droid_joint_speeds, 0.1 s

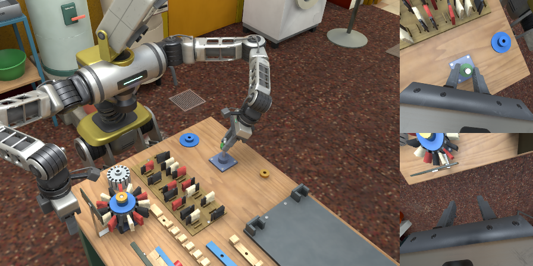R joints 137 63 -127 84 -71 99 -71, 439 -421 217, 0 0 -100, 100 -6 0, 50. L joints 98 49 -101 97 -58 82 -86, 406 163 91, -30 -35 -89, -76 65 0, 29. Torso joints 397. Base. Camera 1052 -566 1010, -54 51 -67, 67 74 2

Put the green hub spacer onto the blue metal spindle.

[0.00, 0.00, 0.00, 0.00, 0.00, 0.00, 0.00, 0.55, -0.21, -0.02, -0.06, -0.04, -0.14, -0.17, -0.09, 0.82, 0.000, 0.000, 0.000, 0.00]
